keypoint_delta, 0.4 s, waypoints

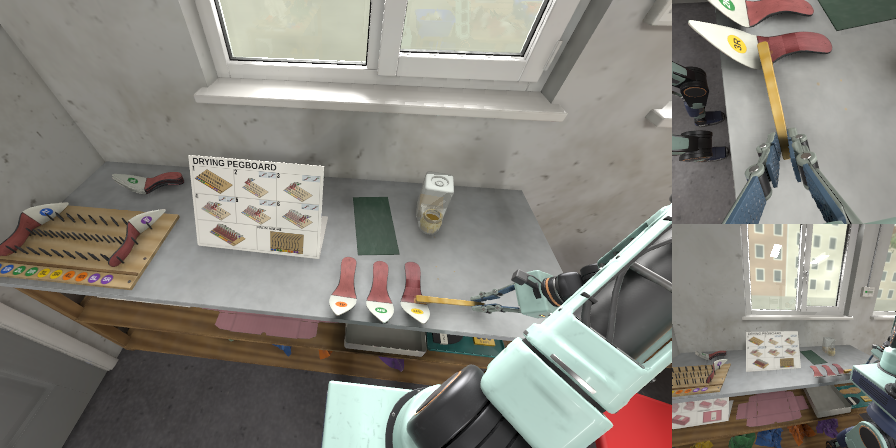R 401 721 337, -45 85 25, 10 -23 97, 13. Base. Head 6 49. Camera 758, 0 75 66, 100 0 0

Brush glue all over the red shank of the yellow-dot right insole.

R458496506502500504501502495 B500500500 E499500
